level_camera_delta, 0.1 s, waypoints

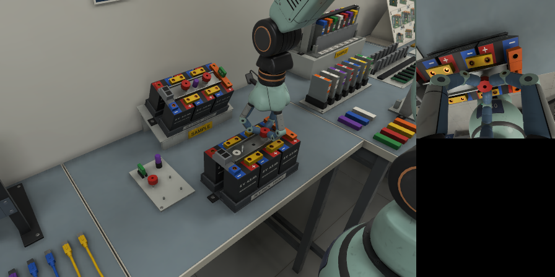R 140 459 602, 2 100 1, 100 -2 -10, 19, tips 0 -18 132, 15 6 132, -14 12 132. Base. Camera 584, -1 62 79, 100 1 0

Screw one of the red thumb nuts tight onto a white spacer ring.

R500498496500489500503t500497500i502501500m498502500 B500500500
